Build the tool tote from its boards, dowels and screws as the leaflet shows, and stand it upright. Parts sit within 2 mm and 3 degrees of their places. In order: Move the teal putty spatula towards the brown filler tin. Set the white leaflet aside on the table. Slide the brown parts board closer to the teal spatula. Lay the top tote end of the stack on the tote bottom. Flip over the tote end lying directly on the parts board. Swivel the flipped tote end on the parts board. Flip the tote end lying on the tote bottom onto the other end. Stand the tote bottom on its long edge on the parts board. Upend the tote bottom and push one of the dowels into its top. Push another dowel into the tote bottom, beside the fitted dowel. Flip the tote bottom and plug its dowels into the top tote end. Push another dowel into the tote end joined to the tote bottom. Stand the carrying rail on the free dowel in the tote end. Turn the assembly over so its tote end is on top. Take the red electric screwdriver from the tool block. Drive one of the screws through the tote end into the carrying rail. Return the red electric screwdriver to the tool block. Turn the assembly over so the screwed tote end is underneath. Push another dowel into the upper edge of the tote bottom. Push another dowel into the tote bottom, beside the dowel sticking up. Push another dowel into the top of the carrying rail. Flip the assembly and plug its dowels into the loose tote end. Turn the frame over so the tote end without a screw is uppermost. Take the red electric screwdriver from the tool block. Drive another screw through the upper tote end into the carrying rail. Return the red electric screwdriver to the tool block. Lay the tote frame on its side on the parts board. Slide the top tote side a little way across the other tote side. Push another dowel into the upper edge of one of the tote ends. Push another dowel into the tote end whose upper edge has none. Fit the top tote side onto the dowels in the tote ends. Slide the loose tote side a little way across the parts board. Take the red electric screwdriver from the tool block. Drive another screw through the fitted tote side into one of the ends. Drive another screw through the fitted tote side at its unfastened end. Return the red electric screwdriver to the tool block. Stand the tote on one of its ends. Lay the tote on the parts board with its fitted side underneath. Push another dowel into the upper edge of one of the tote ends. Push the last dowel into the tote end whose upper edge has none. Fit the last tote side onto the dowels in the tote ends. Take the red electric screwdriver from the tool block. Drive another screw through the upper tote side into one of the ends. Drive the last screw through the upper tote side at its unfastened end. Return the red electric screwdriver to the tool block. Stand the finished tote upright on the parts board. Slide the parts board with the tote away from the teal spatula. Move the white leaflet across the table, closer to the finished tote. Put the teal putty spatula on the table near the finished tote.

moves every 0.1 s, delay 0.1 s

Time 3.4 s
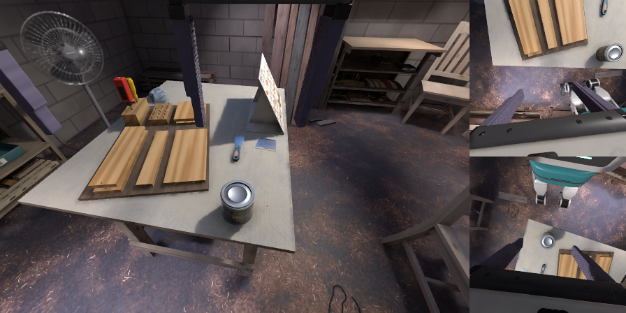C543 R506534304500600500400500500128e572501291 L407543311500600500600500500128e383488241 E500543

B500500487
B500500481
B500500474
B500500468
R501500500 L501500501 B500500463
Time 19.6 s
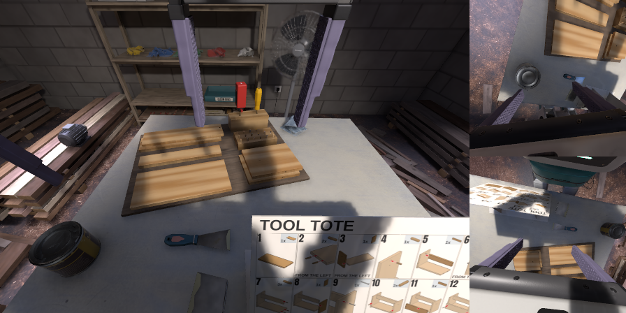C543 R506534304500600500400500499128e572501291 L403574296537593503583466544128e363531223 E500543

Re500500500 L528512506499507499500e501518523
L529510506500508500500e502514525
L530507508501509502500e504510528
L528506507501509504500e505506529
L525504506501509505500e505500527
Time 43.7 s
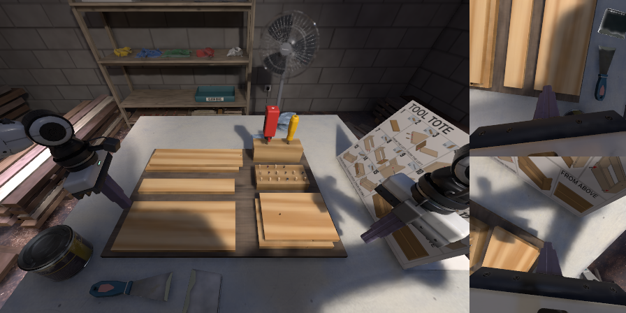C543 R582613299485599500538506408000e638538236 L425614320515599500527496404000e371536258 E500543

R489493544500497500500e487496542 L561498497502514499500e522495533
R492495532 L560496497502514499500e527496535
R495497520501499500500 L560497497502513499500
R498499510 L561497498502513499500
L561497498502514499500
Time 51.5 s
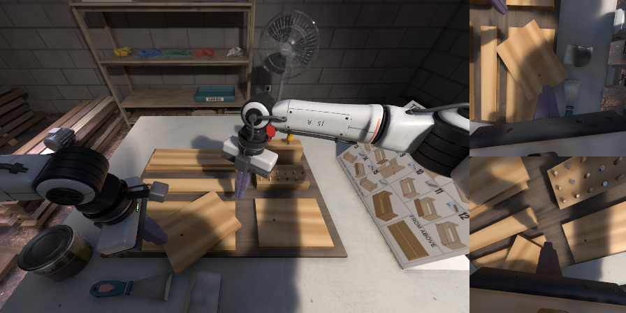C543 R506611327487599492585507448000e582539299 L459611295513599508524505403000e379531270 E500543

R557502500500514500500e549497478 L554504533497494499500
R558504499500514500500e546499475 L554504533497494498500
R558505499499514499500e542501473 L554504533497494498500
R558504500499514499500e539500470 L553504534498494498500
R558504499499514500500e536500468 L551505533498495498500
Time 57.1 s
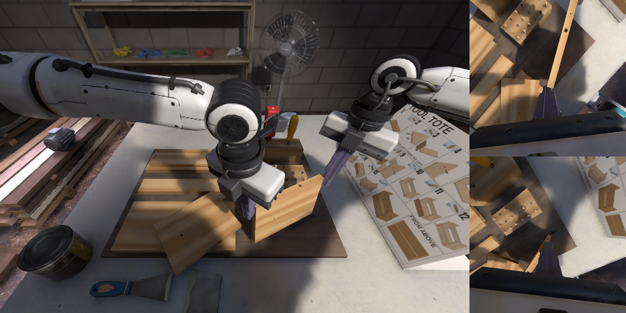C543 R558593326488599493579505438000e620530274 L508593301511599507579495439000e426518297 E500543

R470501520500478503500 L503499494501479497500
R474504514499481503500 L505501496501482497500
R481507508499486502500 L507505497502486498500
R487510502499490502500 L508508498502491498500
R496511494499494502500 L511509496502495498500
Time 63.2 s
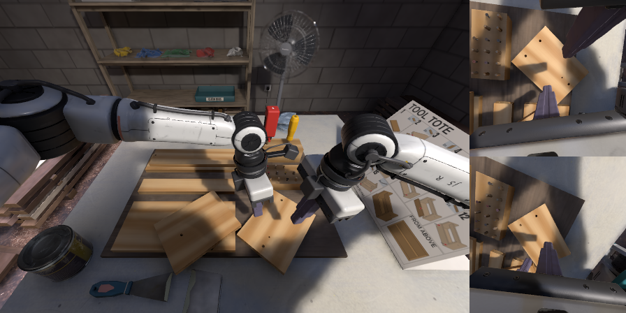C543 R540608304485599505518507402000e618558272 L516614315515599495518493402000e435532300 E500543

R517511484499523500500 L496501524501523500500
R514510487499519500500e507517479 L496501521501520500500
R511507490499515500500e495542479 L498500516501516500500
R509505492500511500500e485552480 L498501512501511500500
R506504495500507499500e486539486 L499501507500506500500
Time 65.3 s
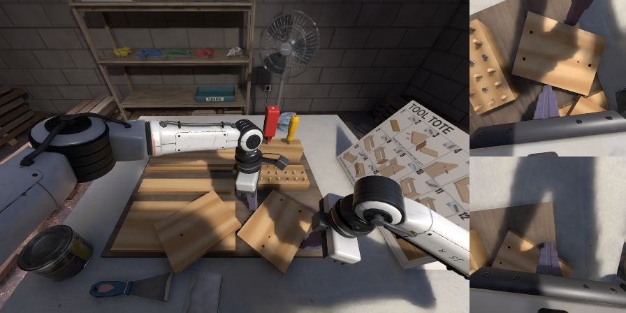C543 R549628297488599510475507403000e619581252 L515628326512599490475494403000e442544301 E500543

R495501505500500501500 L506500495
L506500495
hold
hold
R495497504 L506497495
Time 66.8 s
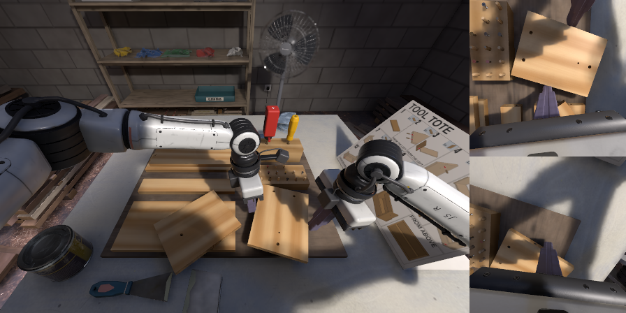C543 R555621308487599502520505402000e619576259 L513621320513599498520495402000e435537301 E500543

R498503517501483502500 L507503490499484497500e499498500
R496508512502487502500 L507508492499489497500
R495512506501492503500 L507511495499493497500
R494511502501496503500 L507509498
R494508501 L507507499
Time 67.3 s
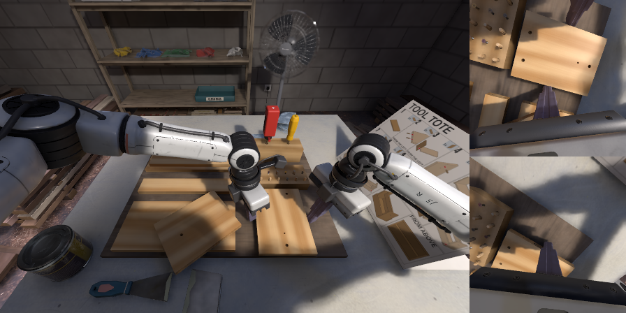C543 R557626315486599499541505409000e617575263 L513626317514599500542494409000e434536301 E500543

R494505500 L507504499
R493503499 L506501499
R493501499 L506501500
R495501499 L505501500
R499501499 L500501500
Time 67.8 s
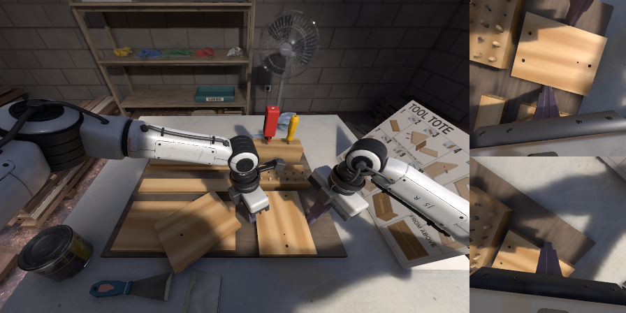C543 R557628315486599500542506409000e617576262 L513628317514599500542494409000e434538301 E500543

R503501499 L496501499
R505501499 L494501499
R505500500 L495500500
L497500501
R501500500
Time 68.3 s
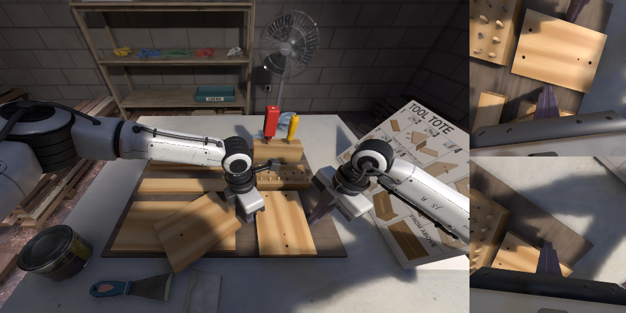C543 R559628315484599500542507410000e619575260 L511628316516599500542493409000e431538300 E500543

hold
hold
hold
hold
R500494500 L500493500
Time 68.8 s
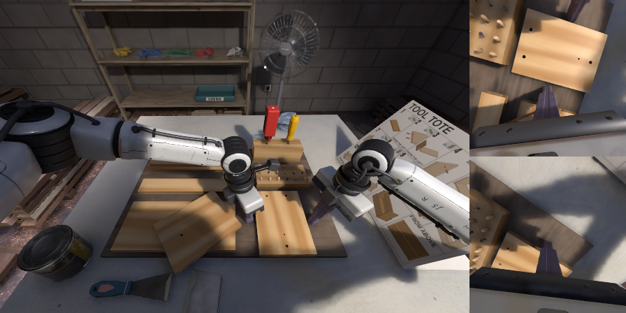C543 R559628315484599500542507410000e619575260 L511628316516599500542493409000e431538300 E500543

R500487500 L500484500
R498478500 L498474501500501500500
R495472498500498499500 L494469504500504500500e492481498
R486474496501494499500 L485473510500511500500
R476479494503491499500e493490517 L477481516500517500500
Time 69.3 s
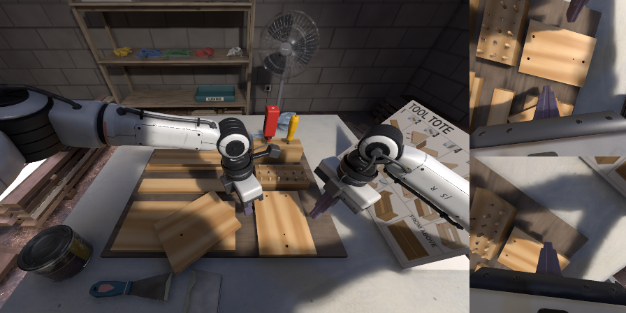C543 R557617315485599500544507411000e618573263 L509616318516599499537493407000e429532300 E500543

R464486491504486498500e490487523 L469489521500523500500
R455492487505482497500e483489528 L462494525500528501500
R450496486505480497500e477491531 L459497528500529501500
R447497485505480498500e470493532 L459498528500530500500
R446497485506479498500e465492532 L460498527500529500500
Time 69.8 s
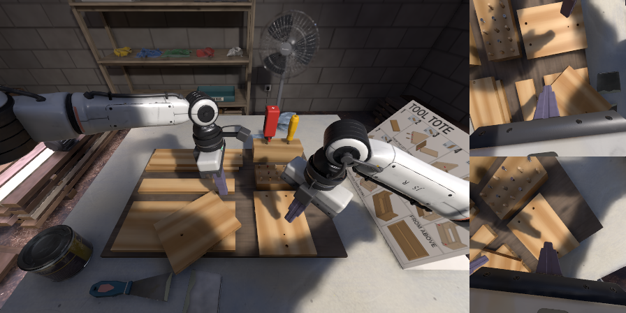C543 R535612308489599505570511430000e610567276 L490611331514599492490493401000e418532297 E500543

R447497485506479498500e461491531 L463497525500527500500
R450497486505480498500e460486529 L473498518500521500500
R455498488505483498500e461487524 L483499511501513501500
R467498491504487499500 L492499506501506501500
R480499494502492500500
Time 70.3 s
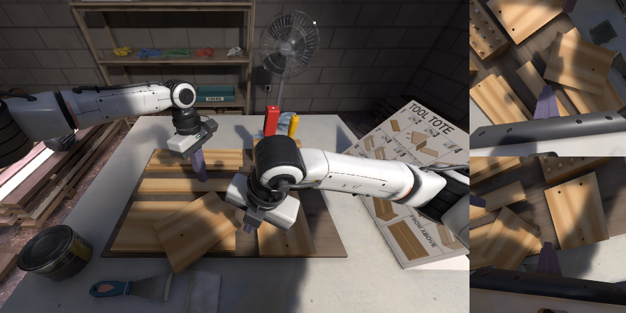C543 R508610301491599512591513461000e589561292 L475610341510599487454493412000e416534297 E500543

R491499497
R497500499500499500500
L500500500
R500500501
hold
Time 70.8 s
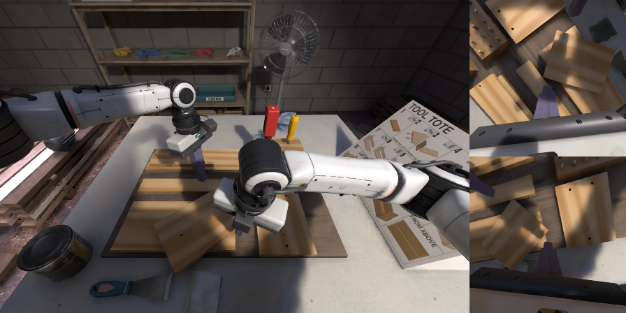C543 R504610299491599513593513465000e583561295 L474610341509599487453493412000e416534297 E500543

hold
hold
R500505500 L500505499
R499511501 L501511499
R498519502 L501520498
R498525502 L502526496
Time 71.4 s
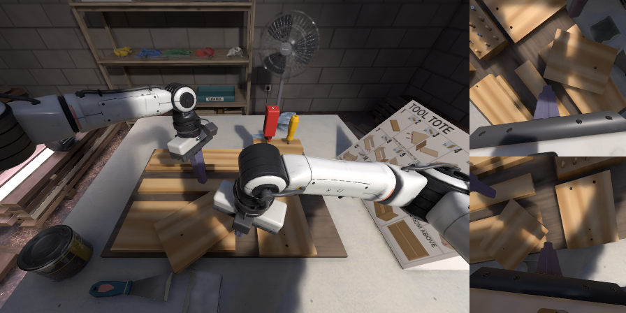C543 R503613300491599512593513465000e583562294 L475613341510599487453493412000e416535297 E500543

R498524502 L502525496
R498519503 L502519497
R497512504 L503511497
R497506504 L504506495
R496501505 L504502495
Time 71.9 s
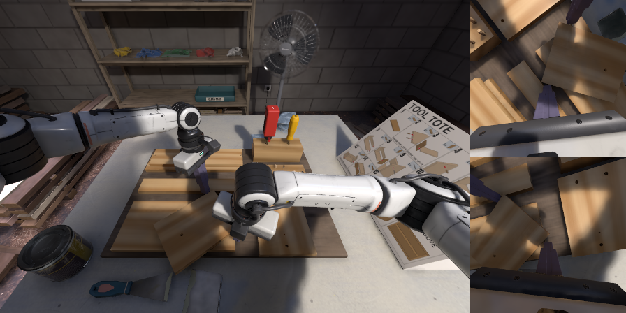C543 R502624302491599512593513465000e583567292 L476624339509599487453493412000e416541297 E500543

R496500505 L504501494
R495500506 L504501493
L505501493
R495500506
hold
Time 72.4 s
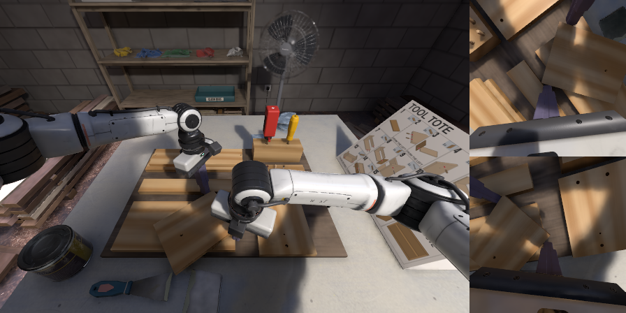C543 R502624302492599511593511465000e582567293 L476624339508599489454494411000e416541297 E500543

hold
R495497506 L506499493
R495493506 L506495493
R496485507 L508486494e500491500
R499476509 L510478495
R504466513 L515468499
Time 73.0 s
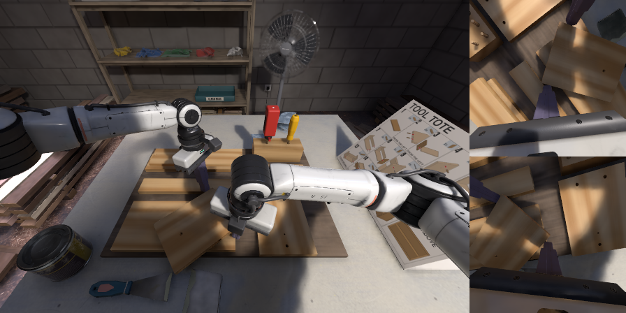C543 R502620302493599510593510465000e581565293 L476619339508599490454495411000e416538297 E500543

R509457517 L519460503
R511452517e513466505 L522455504
R510451517e514459505 L522454503
R506452514e510462504 L518454500
R500455509e503463504 L511458496
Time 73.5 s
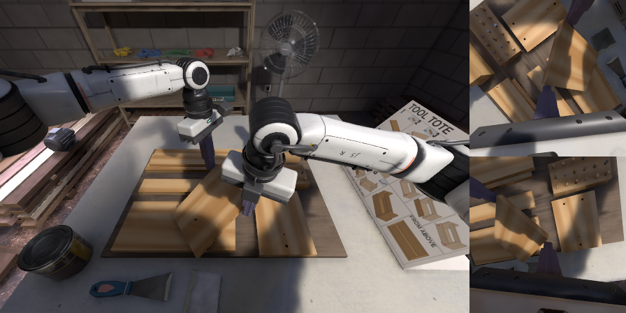C543 R509598308493599510593511465000e586551296 L483597344507599490454494411000e423529298 E500543

R486464499e493465505 L498466486e491483495
R473474489 L484476476
R465482482e474474507 L475484470
R463488480e470481507 L474490469
R470488485e474489505 L480489474
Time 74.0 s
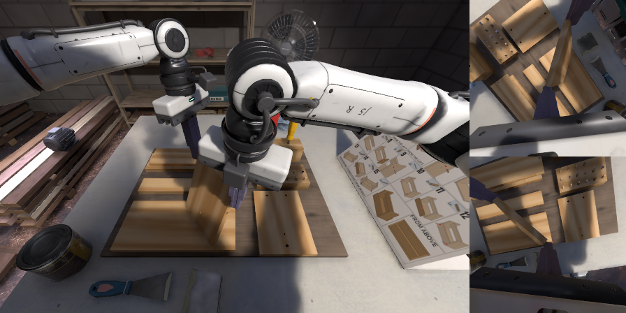C543 R499583301493599511593511465000e579534299 L474583336508599490454495411000e414520294 E500543

R480487492502499503500 L489487480
R496488501502497503500 L501489486497498499500
R511487509502494503500e519487495 L512488492497494499500
R527489515502489502500e538488491 L524491493497489498500
R540492519502484502500e549500487 L532494492498484498500
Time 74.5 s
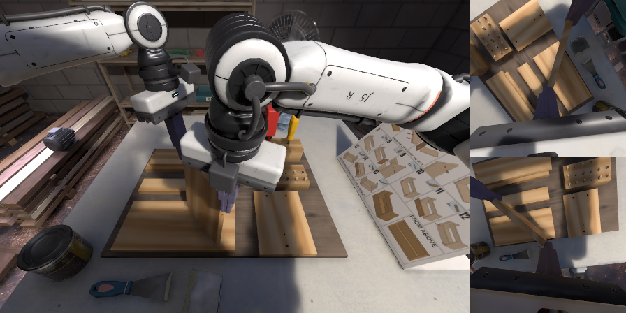C543 R498578297491599510595511472000e575529300 L470577331509599490460495408000e406518290 E500543

R548496522502480503500e557509481 L539497491498480498500
R552498525502477503500e556512476 L543498490498478498500
R553498526502476502500e549513474 L546499489498478497500
R552497526502476502500 L547499489498477497500
R550498526502477502500 L549499489498477497500
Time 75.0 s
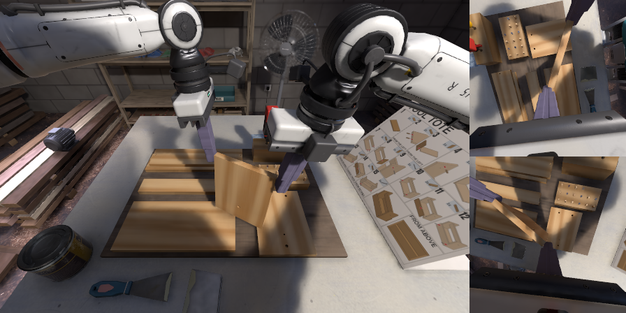C543 R528577309488599505599512512000e603533289 L489577329512599495499495400000e415515293 E500543

R547499525502477502500 L550498489499478497500e529492505
R541500522501479502500 L546500489500480497500e528491503
R533503518501481502500 L541502489500482497500e525495502
R523506512501485502500 L534505490499486496500e519499502
R514508505501490502500 L526507490499491496500
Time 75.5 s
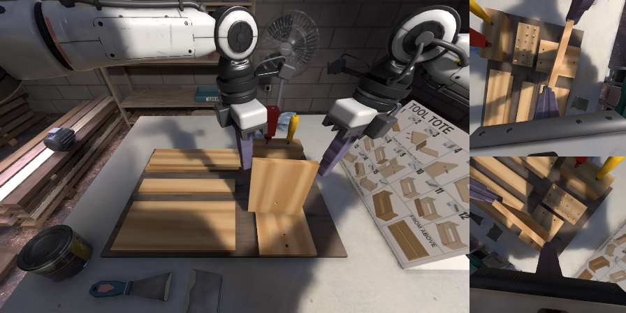C543 R553578320486599500587512547000e617537277 L509578324512599500536495407000e430511295 E500543

R504510495 L517509486500495496500
R497510486501497502500 L511509481
R494507474 L508506473
R494509464 L507507464
R494514460 L507512460e496496498
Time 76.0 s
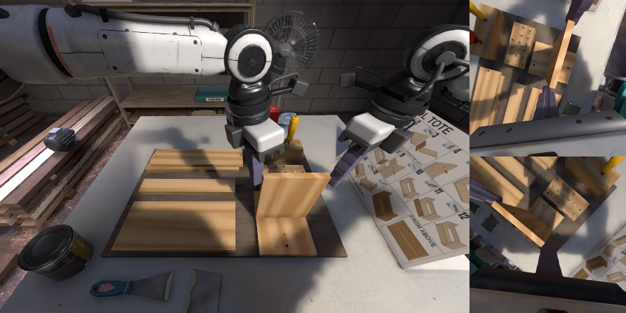C543 R557582313486599501584511553000e623539272 L513582315514599501543495410000e432510296 E500543

R494518460 L507517460e499496498
R494524464 L507522464
R493528472 L506526472
R493528479 L507526480
R493530487 L507528488
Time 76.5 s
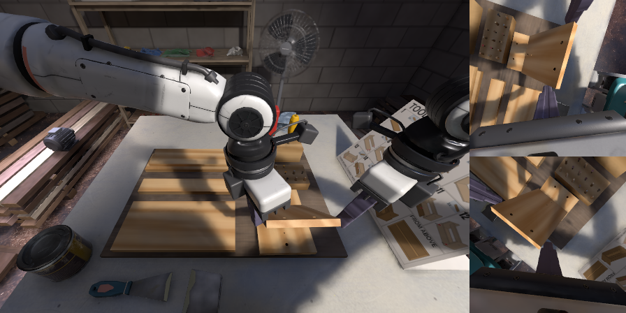C543 R557592294486599500584511553000e630541259 L513592295514599501542495409000e430509295 E500543

R494535496 L507533497
R494538503 L507536505e507516506
R493538506 L507536507e508518506
R493536506 L507535507e507521506
R493532505 L507531506
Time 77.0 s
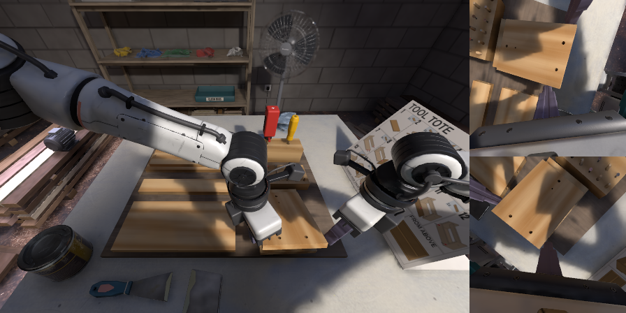C543 R557612294487599500584512553000e631547256 L513612295513599500542494409000e434517298 E500543

R493527503 L507525505
R493520501 L507518503
R493514499 L507512501
R494508499 L507506500
R495503499 L506502500
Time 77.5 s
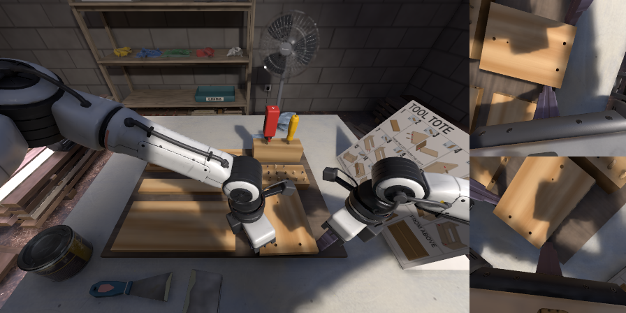C543 R557624296486599500584512553000e630552257 L513624297514599500542494410000e436525300 E500543

R499501499 L501500500
R503501499 L497500500
R505501499 L494499500
R505500500 L494499501
R503500500 L497500501
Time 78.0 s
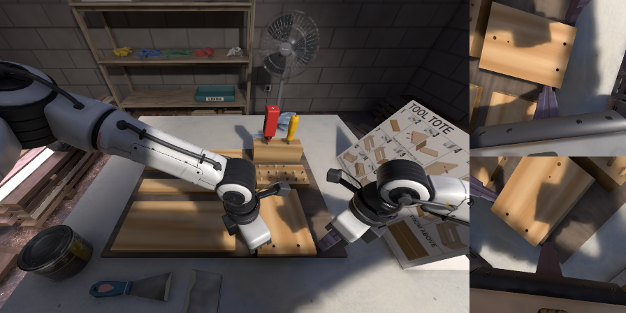C543 R559624296485599500583513553000e631551254 L512624297516599500542494410000e433526300 E500543

hold
hold
hold
R500494500 L500493500
R500486500 L500486500
R499477501500502500500 L497477501e495483496
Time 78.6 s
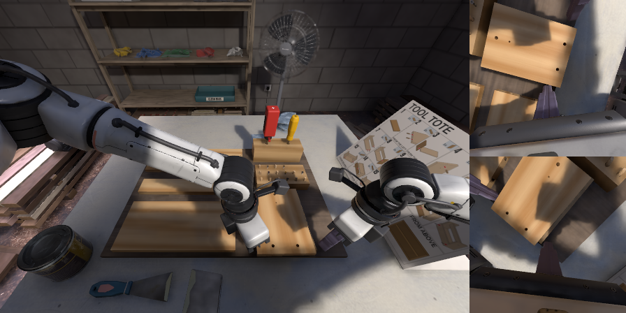C543 R559622296484599500583513553000e632551253 L511622297516599500542493410000e432525299 E500543

R496471502500504500500 L493472502e490482495
R491474504499508500500 L483475505e479485493
R485482508497513500500 L471482508e469490491
R478492512496519500500 L458491512
R473499514496524500500 L449498515
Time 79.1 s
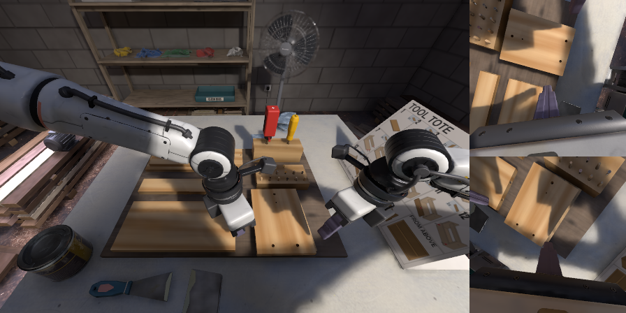C543 R554610298484599500591515538000e630549258 L501610300516599501542494410000e422517296 E500543

R471502516496527500500 L444503516
R471502516496528500500 L443503516e455504477
R471503516496528500500 L443503516
R470503517496528500500 L444503516500500501500
R470503517496528500500 L443504516
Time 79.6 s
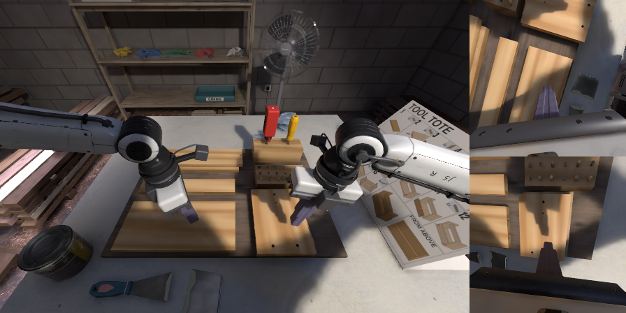C543 R538611307484599500598515487000e618553275 L470611309517599500542493409000e395520284 E500543

R470503516496527500500 L442503516e468507470
R471502516496527500500 L443502516e473505471
R471502517496528501500 L444502517e477508473
R470503516496528501500 L443503517e481507475
R470503516496528500500 L443503516
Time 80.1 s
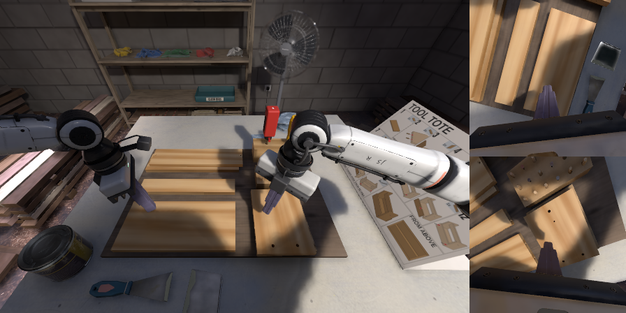C543 R521613316484599499577512438000e602557287 L438613317516599500542493410000e378525267 E500543

R472502516497526500500 L445503516
R475502514497524500500 L450503514
R481502510497518500500 L464502510
R488501506499511500500 L478501507
R495501503500505501500 L490500503
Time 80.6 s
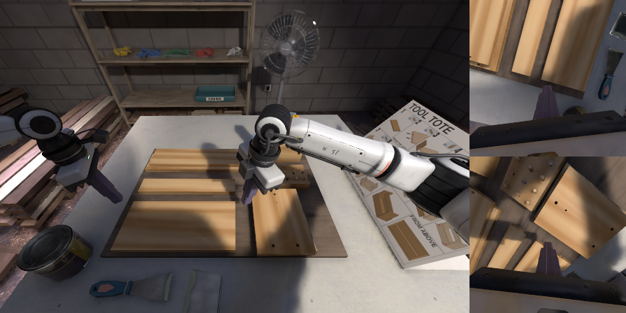C543 R508614323485599499545506411000e587559294 L413614324516599500542493410000e372529258 E500543

L497500501
R501500500500500500500
hold
hold
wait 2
R499505500 L501505500
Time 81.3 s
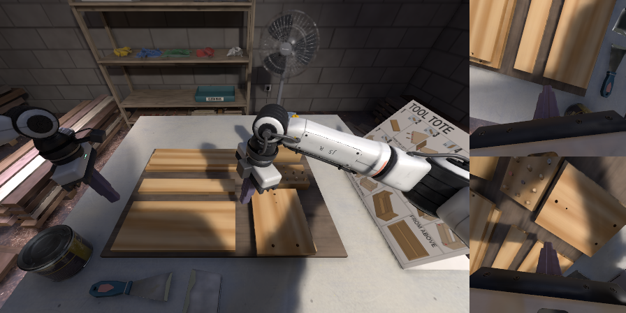C543 R507614324484599500542507410000e586559294 L411614325516599500542494410000e372529258 E500543

R498511500 L502511501
R498519500 L503519500e504501508
R497525500 L504525500
R497524500 L504523500
R497519500 L504519500
